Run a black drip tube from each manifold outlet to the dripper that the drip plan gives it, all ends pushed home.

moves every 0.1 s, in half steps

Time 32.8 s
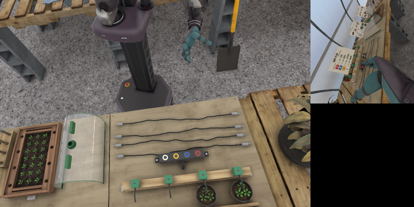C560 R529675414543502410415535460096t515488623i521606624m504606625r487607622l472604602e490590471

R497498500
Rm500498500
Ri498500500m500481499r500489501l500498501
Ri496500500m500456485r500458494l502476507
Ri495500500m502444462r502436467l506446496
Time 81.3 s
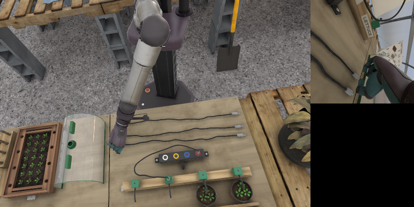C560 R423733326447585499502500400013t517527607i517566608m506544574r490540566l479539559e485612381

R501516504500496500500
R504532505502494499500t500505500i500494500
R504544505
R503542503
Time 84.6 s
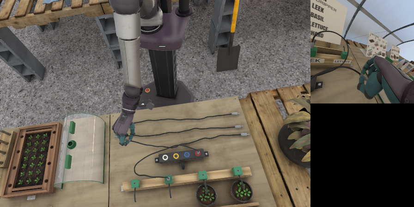C560 R445709321501591458449465422001t517534606i519556608m507545563r490542556l478542551e466590393

R556484490470524463500
R558490489470524463500
R558494489473524463500
R560498488473524463500
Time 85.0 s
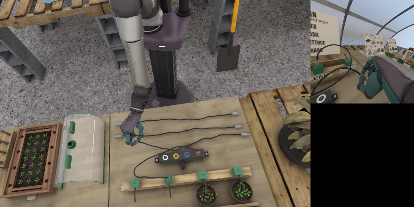C560 R455706318513580442431466437001t517534606i519556608m507545563r490542556l478542551e466592391

R560504488470524463500
R561508487470524463500
R561512487470522463500
R560516488470522463500
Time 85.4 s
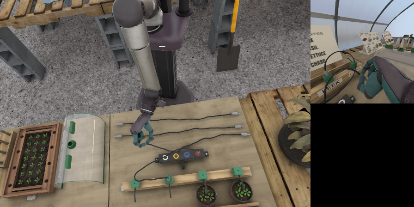C560 R465707314520567428417472451001t517534606i519556608m507545563r490542556l478542551e467598387

R558520486470524463500
R556526486470524463500
R556530486470524463500
R553536486471524464500
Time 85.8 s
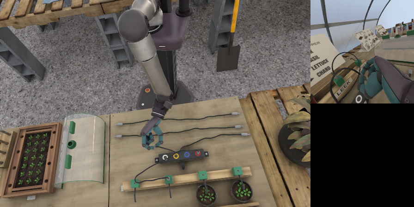C560 R474710311521550416407483466001t518534606i519556608m507545563r490542556l478542551e469608381

R550542483472522466500
R543548480475520469500
R535550482480516475500
R523548484485512481500
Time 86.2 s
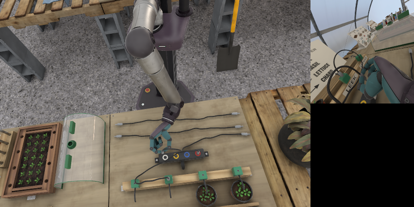C560 R481715308519535408403494478001t518534606i519556608m507545563r490542556l478542551e472621376

R512534490490508488500
hold
hold
hold
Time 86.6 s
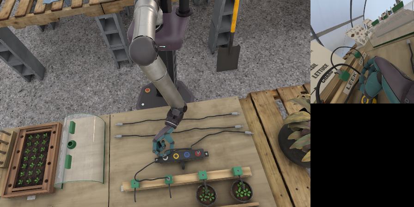C560 R483721306517529406402500482001t518534606i519556608m507545563r490542556l478542551e473628375

hold
hold
hold
hold
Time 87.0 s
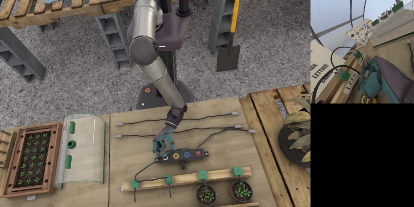C560 R483721306517529406402500482001t518534606i519556608m507545563r490542556l478542551e473628375

hold
hold
hold
hold
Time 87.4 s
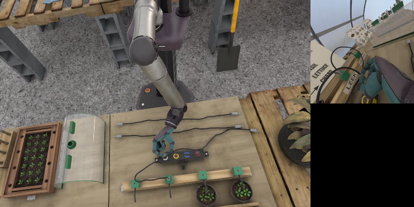C560 R483721306517529406402500482001t518534606i519556608m507545563r490542556l478542551e473628375

R497508503
R497516503503500500500
R497522503
R497520503
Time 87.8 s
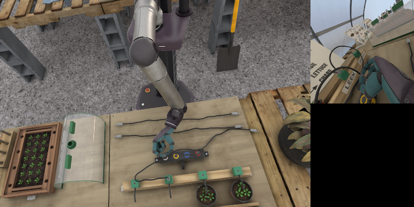C560 R483723306517530406402500482001t518534606i519556608m507545563r490542556l478542551e473629375

R497520503
R497516503
hold
R500506503
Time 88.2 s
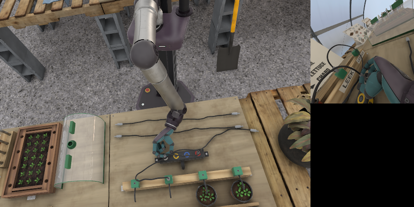C560 R483725306517530406402500482001t518534606i519556608m507545563r490542556l478542551e473631374

Rt501510495i502489494r499501500
Rt501512494i502488493
Rt501514493i502486492
Rt501516491i501485490
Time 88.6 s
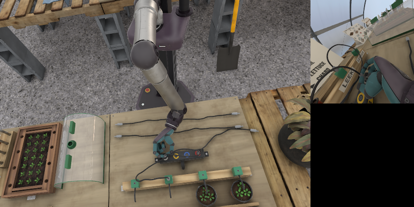C560 R483726306517530406402500482001t518534606i520555609m507545563r489543556l478542551e474632374

Rt502517490i503483488
Rt502519489i504482487
hold
hold
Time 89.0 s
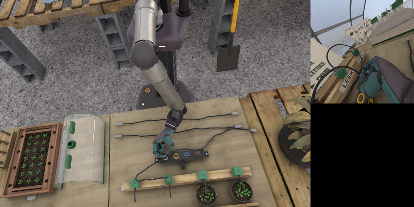C560 R483726306517530406402500482001t518534606i519555609m507545563r489543556l478542551e474632374

R501510507t502519488i504481486
R502518509
R502526509
R502528509
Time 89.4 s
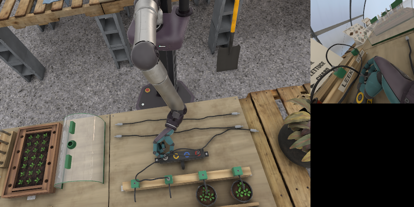C560 R483727306517530406402500482001t518534606i519556609m507545563r489543556l478542551e474633374

R502530509
R502532509
R500528510
R502526512
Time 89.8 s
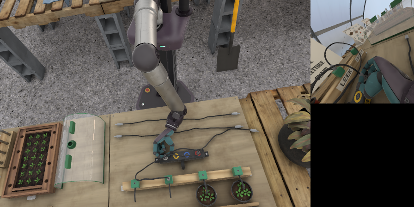C560 R483729306516529406402499483000t520535606i519556609m506545562r489543556l478542551e474635374

R502526509
hold
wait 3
R503524507
hold
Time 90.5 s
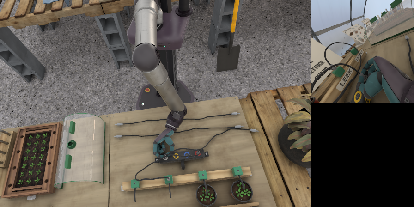C560 R483729306516530406402498483000t520535606i519556609m506544562r489543556l478542551e475636374

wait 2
R502516506
R501506504
R500500503
R498496501t500515492i503485490
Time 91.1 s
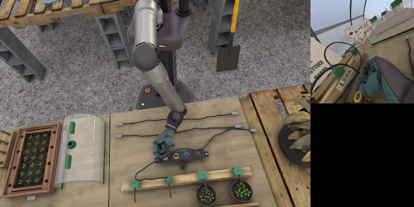C560 R483729306516531406402499483000t520535606i519556609m506545562r489543556l478542551e474635374

Rt500505498i501494497
Rt500499500i500501500
Rt501497500i500503500
Rt501495500i500505500
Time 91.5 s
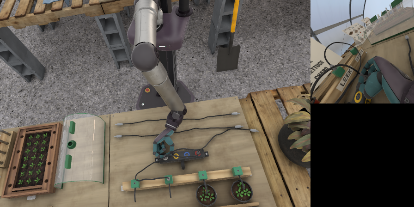C560 R483728306517531406402500482003t520533606i519557609m507545562r489543556l478542551e474634374

Rt499492500i499509499m500499505r500499502l501498502
Rt498496500m500499506r500498506l501497503
Rt498500500i499503499m499499511r500499504l501498505
Rm499500509r500499503
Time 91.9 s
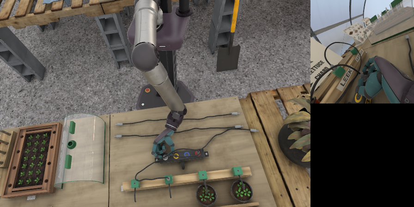C560 R483728306517530406402500482012t518528606i518566608m506543569r490541560l479539554e474634374

Rt499502500m499502509r500500502l500500502
Rm500501504l500500502
Rm501500500r500500502
Rr500500502l501500502
Rm500500498r500500502
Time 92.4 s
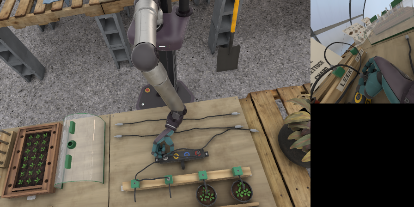C560 R483728306517530406402500482010t518530606i518565608m506544576r490541563l478539557e474634374

Rr500500502l501500502
Rm500500499
R500498503l500500501
R499494514500498500500t500498500i500502499r500499501
R496486534501496502500
R506470552502492506500t500498500i500502500
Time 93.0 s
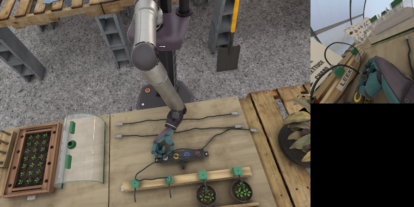C560 R483728307517531406402500482011t517529606i518565608m506544574r490540566l479539560e474633374

R526450564506484511500
R552438564513474516500
R574430556515466519500
R590432548518462522500
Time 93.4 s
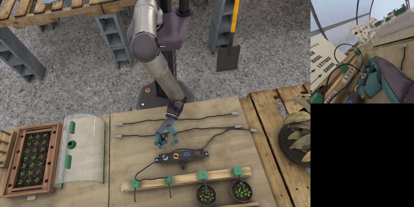C560 R490720317526537411405494470013t517528606i518567608m506544574r490540566l479539560e476622376

R601438542519460523500
R608444538520460525500
R613450535519460526500
R617458534519458526500
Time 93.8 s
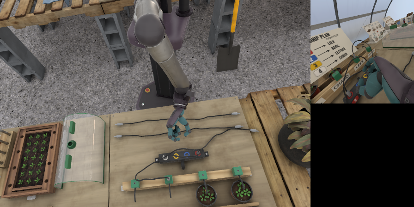C560 R504712322536549421413488452013t517528606i518567608m506544574r490540566l479539560e482609381

R619466532519458523500
R620474531519458523500
R623482531519458523500
R623492531520458525500
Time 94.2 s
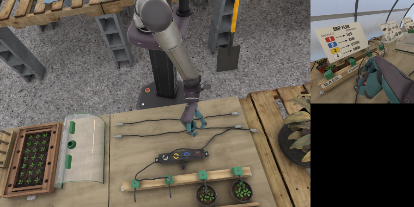C560 R526708328546563438430483431013t517528606i518567608m506544574r490540566l479539560e488601387

R625500530520460525500
R625508530520460525500
R625514530520458525500
R622522530520458525500
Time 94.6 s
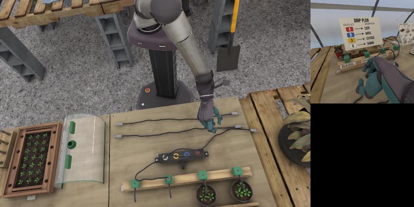C560 R546709332548575456449483416013t517528606i518567608m506544574r490540566l479539560e496598390

R621528528520458525500
R621536528519458523500
R618542528519458523500
R615548528519460523500
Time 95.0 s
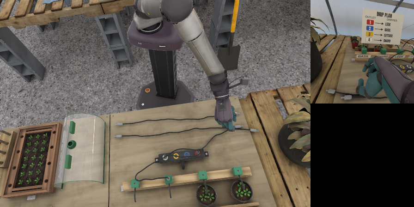C560 R565715337545586475471487405013t517528606i518567608m506544574r490540566l479539560e504600392

R611554526519460523500
R605560525519462523500
R593564523516466520500
R574564518513472516500
